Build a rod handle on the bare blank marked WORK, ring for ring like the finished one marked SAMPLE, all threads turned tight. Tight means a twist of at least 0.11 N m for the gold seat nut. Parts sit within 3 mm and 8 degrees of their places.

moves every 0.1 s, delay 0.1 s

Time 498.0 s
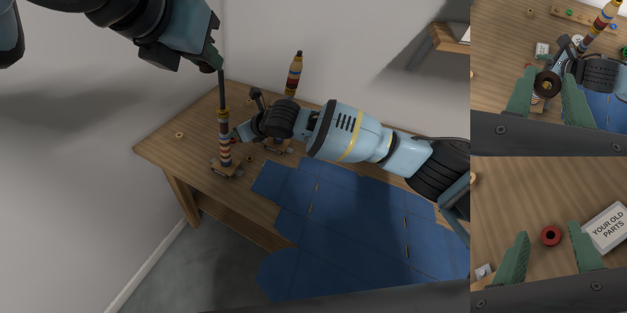C549 R499600371451564559577500564043e593565300 L487532336536565568589500454029e395513280 E494549

R493513506 L509502516
R491520508 L511503520
R491522508 L510504520
R494519505 L506507512
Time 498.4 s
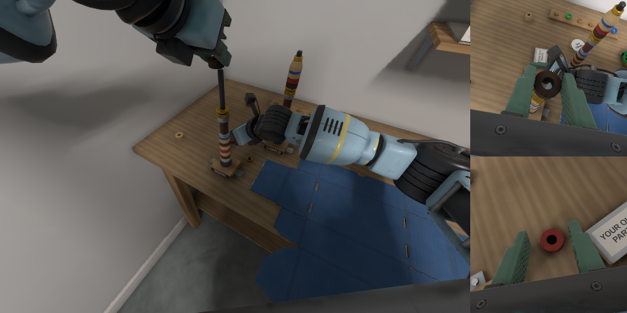C549 R496606374451565559577500564043e589567300 L491533342535565567589500454029e399514283 E494549

R497513502 L502512503
R500508500 L500519499
R500503500501500500482 L499526499
L500537500e495516503
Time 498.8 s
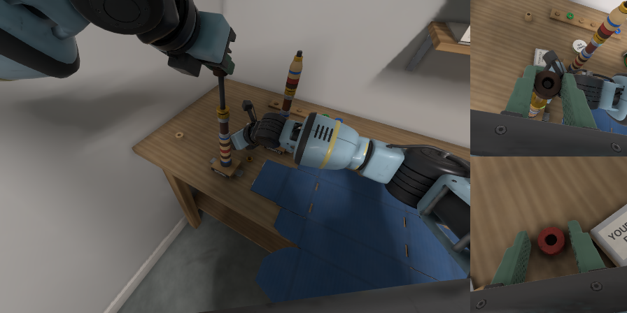C549 R495611375451564559577500564043e586570300 L492540344535564568589500454029e401517285 E494549

L500543500e494519503
L500537500e496517503
L500526500500500500514
L500512500
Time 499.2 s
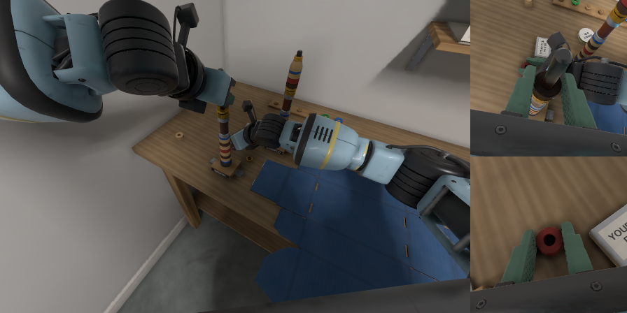C549 R495611375451564559577500564029e586571300 L492556344536564568589500454029e399524286 E494549

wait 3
L500500500
hold
hold
R501486500 L494497487
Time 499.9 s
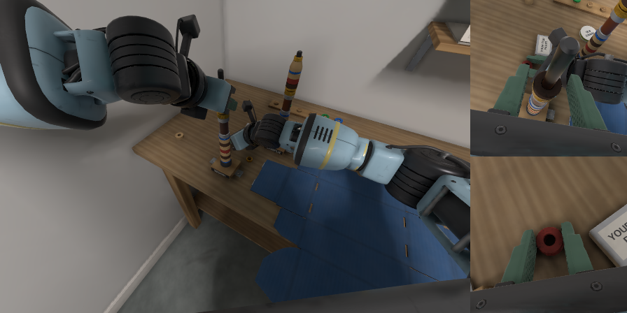C549 R495611375451564559577500564029e586571300 L492558344535565568589500454043e399526287 E494549

R502471498 L486497476
R508461490 L476505479500498500500
R516459481 L470517491500496500500
R522459476 L469528507500494500500
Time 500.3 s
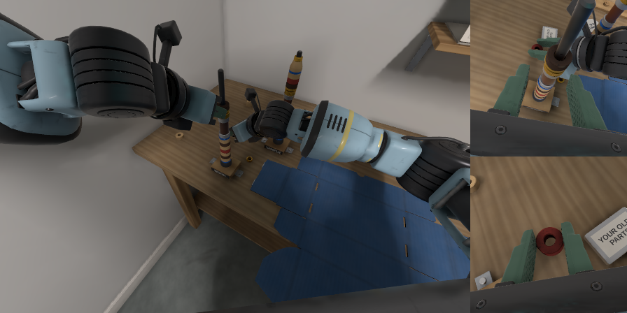C549 R497599372451564559577499564029e590566301 L485559337534564568589500455043e392526283 E494549

R524460473 L470534519500493500500
R524461471499500500500 L471535526500494500500
R523461471 L471534527500494500500
R518459472e523476490 L471533529500494500500
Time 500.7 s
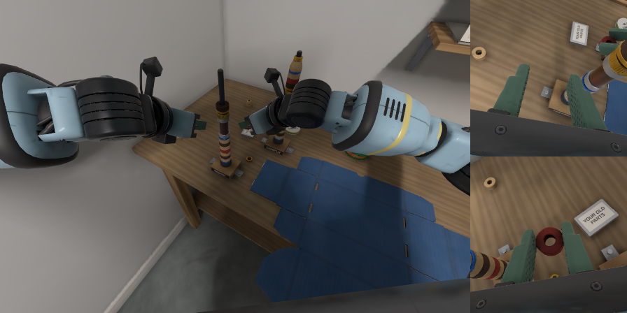C549 R506583361451564559577500564029e603558297 L473572344529564571593500463043e385535279 E494549

R512457473 L472532530500495500500
R504454474 L472531532500495500500
R496452476 L472531533500495500500
R488453479 L473530533500496500500
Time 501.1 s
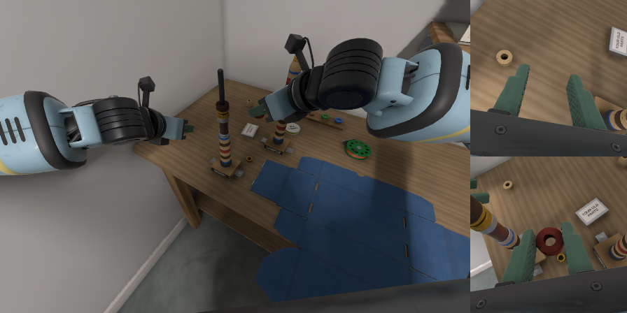C549 R511562348451564559577500564029e610548293 L459587359522565573596500472043e383543278 E494549

R481454482 L474528533501496500500
R476454484 L476525531501497500500e506510504
R474456486500501500500 L479521525500497500500e507507505
R477462488 L488511515e504503503
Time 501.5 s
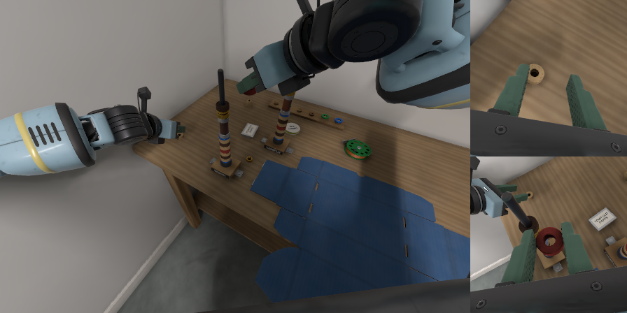C549 R503542340451564559577500564029e603536298 L448600373518564574597500477043e384549279 E494549

R482470490
R490483494 L500499500
R497494498
hold
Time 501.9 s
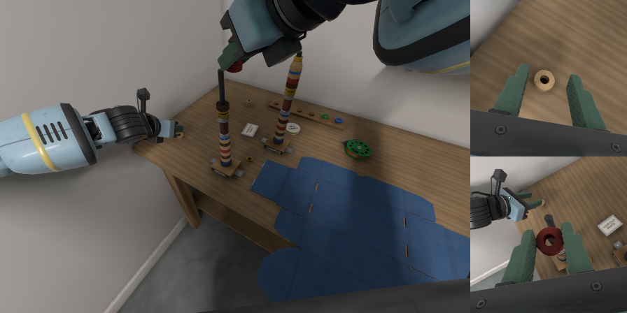C549 R496531336451564559577500564029e594527301 L446601375517564575597500478043e385550280 E494549

hold
hold
R494502508 L501507504
R487503516 L502515509
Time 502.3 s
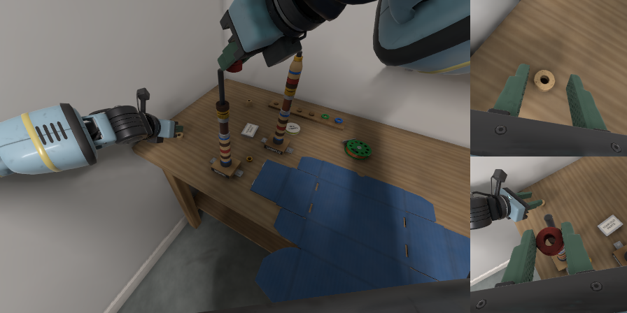C549 R496531337451564559577500564029e594527301 L446601376517564575598500478043e385550280 E494549

R484504519 L503521511
R486503517 L503521511
R492506510 L502519507
R497510503e502502500 L501513503
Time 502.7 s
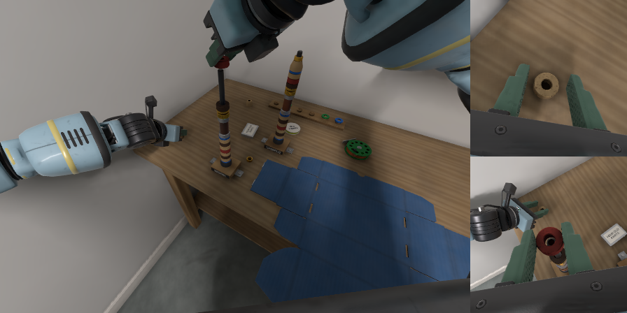C549 R491533343451565559577500564029e588528303 L447609380517565574598500478043e390554282 E494549

R500515500e504506500 L500508500
R501521499e505511500 L500502500500500500483
R500533500
R500537500
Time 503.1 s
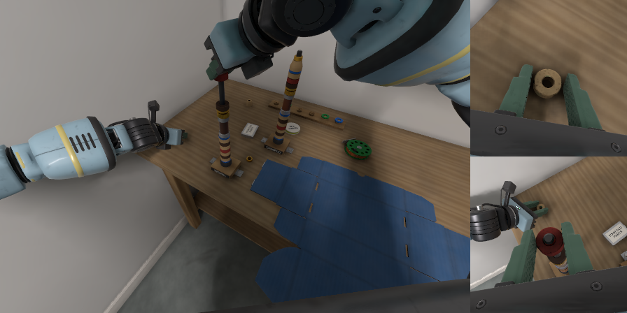C549 R490541344451564559577500564030e589531304 L448613380517565574597500478030e391556283 E494549

R500533499
R500523499500499500514
R500511499500499500500 L500500500500500500496
R500504500500500500500
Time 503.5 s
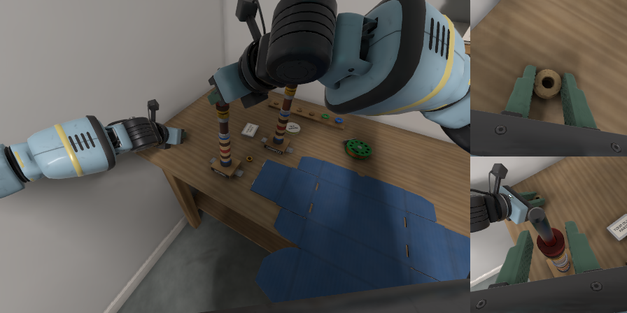C549 R490553344451564559577500564043e591538304 L448612380517565574597500478029e391556283 E494549

R500500500
hold
hold
R509497489 L501486499
R519495480 L502471498
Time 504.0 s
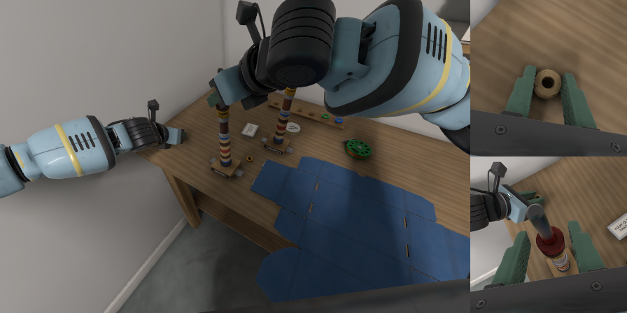C549 R490553344451564559577500564043e591539304 L448613380517565574598500478029e391556283 E494549

R532498482500503500500 L509459491500502500500
R540505491500505500500 L515457483500503500500
R542512506500507500500 L520457477500504500500
R541516518500508500500 L523458475500504500500
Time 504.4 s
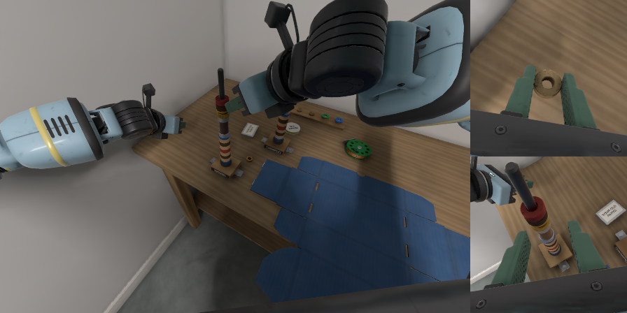C549 R502553337453564561579500561043e602539299 L451597376519564574597500476029e388548282 E494549

R541519522499509500500 L524459475500504500500e498474498
R542519523499510500500 L523459474499504500500e499473498
R542518523500510500500 L523459474499505500500
R541519522500509499500 L523460474500505500500
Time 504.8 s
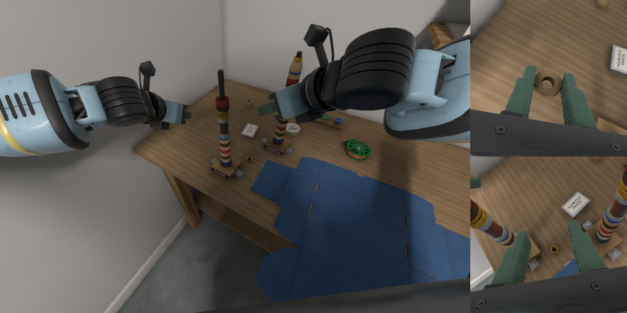C549 R518560345460564566586500551043e614544290 L460581367523564573596500470029e386538280 E494549

R540518522500509500500 L524459475500504500500
R541518522500509500500 L524459474500504500500
R542518522500509500500 L524459474500505500500
R542518522501509500500 L524459474500505500500
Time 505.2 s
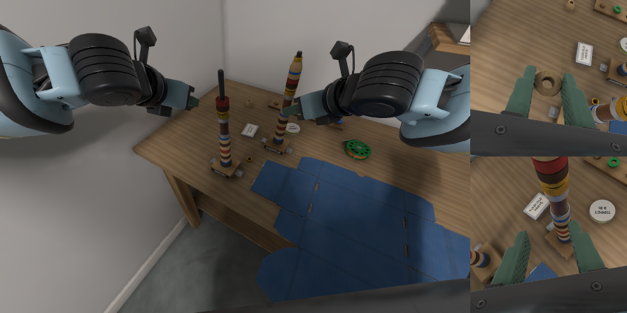C549 R536568355470564570592501539043e622548283 L470564355528564572593500464029e387529280 E494549

R541519522500509499500 L524459474499504500500
R540519523500510499500 L523459474499504500500e511472498
R540518524500510500500e507501492 L523459475500505500500
R540518524500509500500 L522462476500504500500
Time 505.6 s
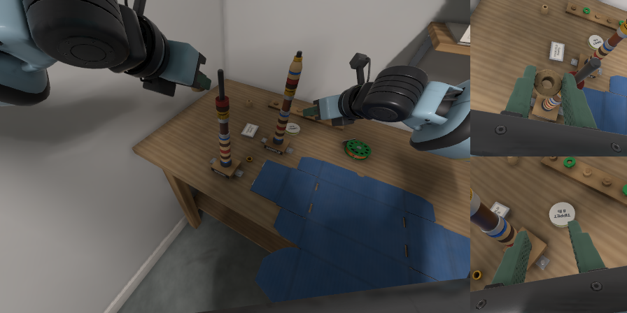C549 R557577366482564574597500524043e627551277 L481543342533564569590500457029e391518279 E494549

R540516524501509500500 L514476485
R540519524500509500500 L505492495500501500500
R539519526500509500500 L500500501
R538517527500509500500
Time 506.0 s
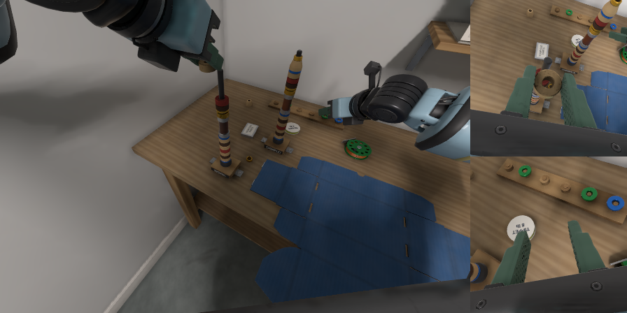C549 R574585376492564576599500510043e628552275 L487532335535564568589500454029e395511279 E494549

R538517527500509500500
R538517526500509499500
R535516524500508499500
R528513520501506500500
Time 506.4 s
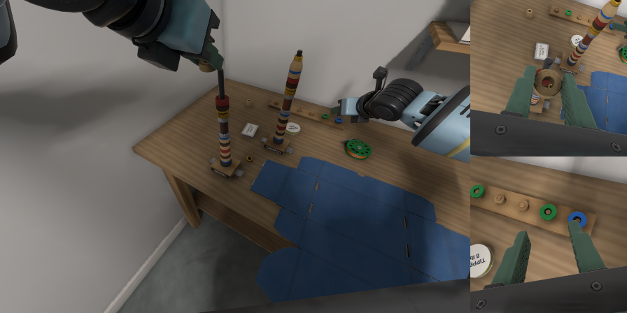C549 R592592388502565576600500497043e626554277 L487532335536564568588500453029e395511279 E494549

R516507511501504500500
R505502503
hold
R500500500
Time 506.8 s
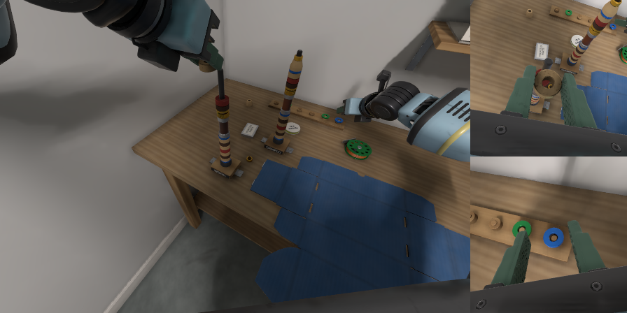C549 R600596393507564576600500491043e624556279 L487532335536564568588500453029e395511279 E494549

R500502502 L501501501
R500512508 L504502509
R500523513 L508503517
R500527511 L511505521
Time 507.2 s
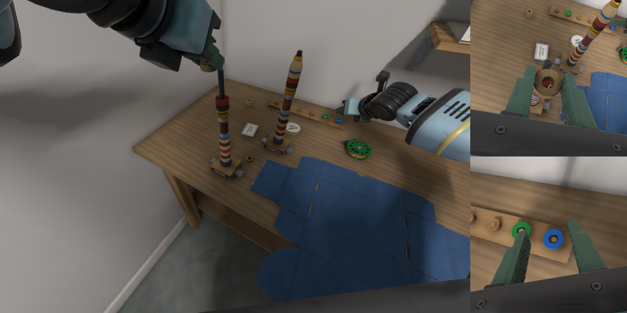C549 R600598395507564577600500491043e623557281 L488532337536564568588500453029e396511280 E494549

R501523507 L511505519
R501513502 L506506511
R500504500500500500482 L502509503
L500513499
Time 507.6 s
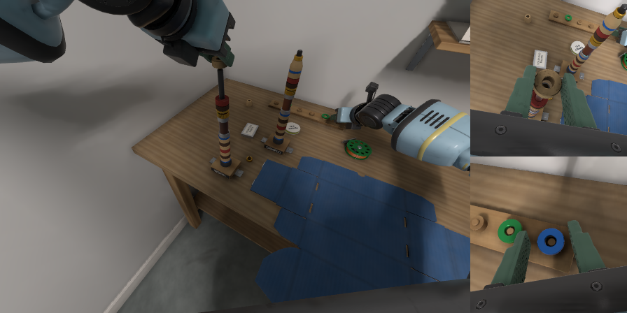C549 R600607398507564576600500491043e619561283 L492535344536564568588500453029e400513283 E494549

L499517500
L500528500
L500532500e497512503
L500528500
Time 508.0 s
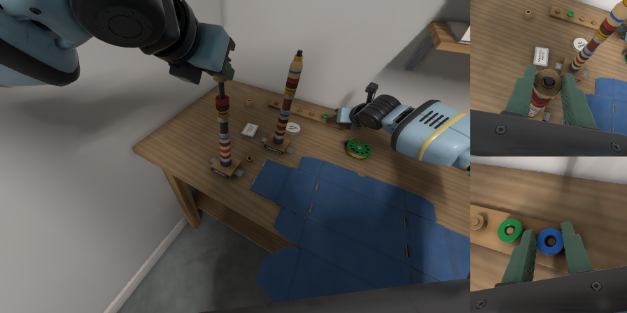C549 R600607398507564576600500491029e619561283 L492543344536564568589500453029e399517284 E494549

L500520500500500500514
L500510500
hold
hold
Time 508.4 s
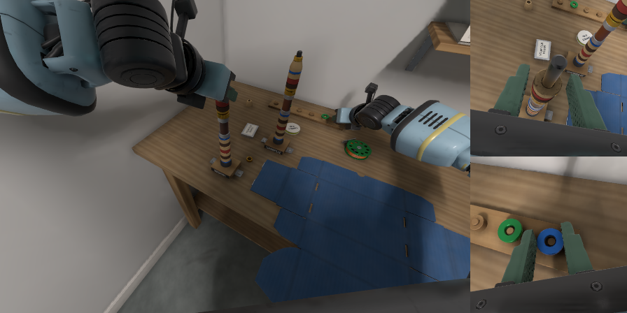C549 R600607398507564576600500491029e619561283 L492552344536564568589500454043e399521285 E494549

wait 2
R500495500 L494497487
R500490500 L486494476
R499485500 L474489477500498500500
R497483499500499500500 L465485486500495500500
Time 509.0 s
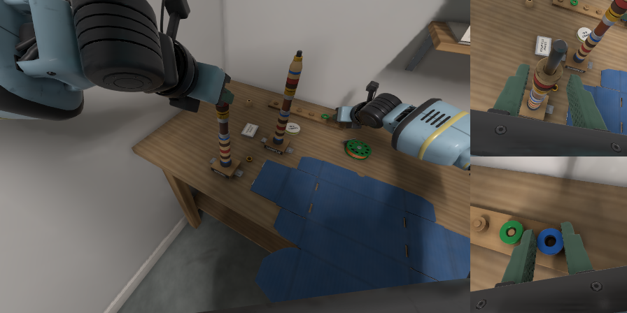C549 R600606398507564576600500491029e619560283 L489551339536564568589500454043e395520283 E494549

R487480493500496500500 L460482501500492500500
R475478486500494500500 L458481514499491500500
R466482481500492500500e509490494 L458480519499491500500e484493484
R461488478500490500500 L458480519500490500500
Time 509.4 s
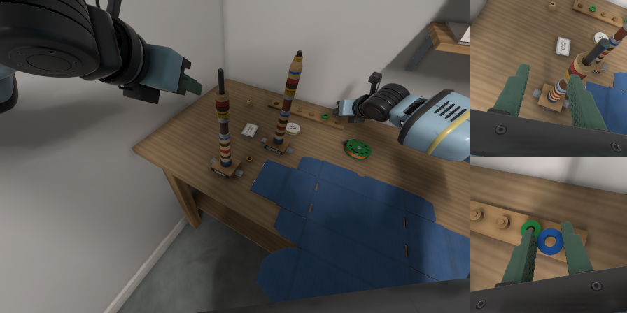C549 R594597395503564577600500496029e622557281 L473544339529564571593500463043e385518275 E494549

R460492477500490500500 L458480519500490501500
R460492478499490500500 L458480520500490501500
R460492478499489500500 L458481520500490500500
R460492478500489501500 L458481519500490500500
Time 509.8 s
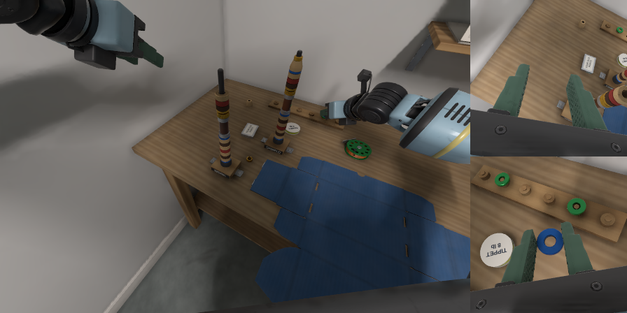C549 R577592385492564576599500510029e624555279 L454535347518565574597500477043e379516269 E494549

R461492479500490501500 L458480519500490500500e495495492
R466493481500492500500 L458480519500490500500e497493493
R479496488500495500500 L459481519501490500500
R493499496 L462483517501491501500
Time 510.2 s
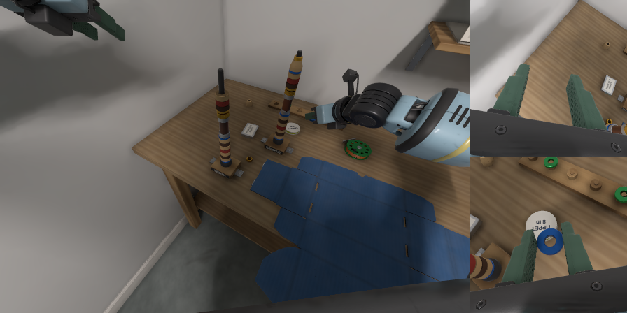C549 R560589376481564575597500525029e624554280 L436526356507565576600499491043e377515266 E494549

L477489510500494501500
hold
hold
hold
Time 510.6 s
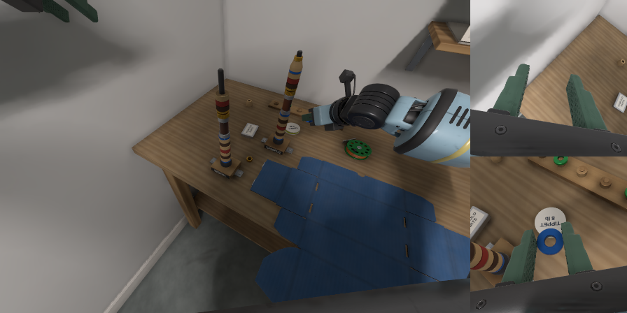C549 R558589375480564574596500526029e624554280 L426521360500565576600500500043e377514265 E494549

B500500499
B501500492
B503500480
L500500501 B506500465
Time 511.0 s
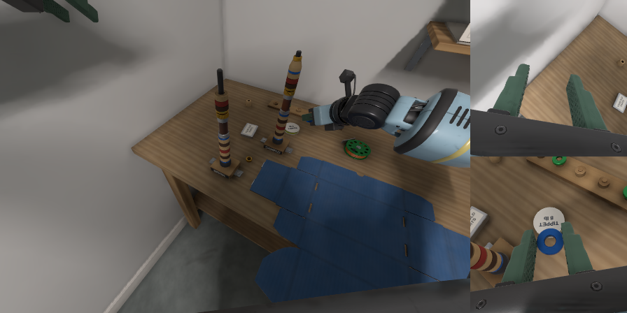C549 R559589375480564574596500526029e624554280 L426521360500564576600500500043e377514266 E494549

B509499452
B511499442
B511499434
B512500429
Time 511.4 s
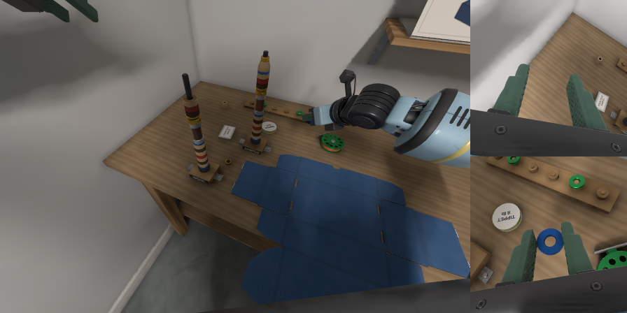C549 R559589375480564574597500526029e624554280 L426521360500564576600500500043e377514266 E494549

B512500428
B512499429
B512499434
B510499442
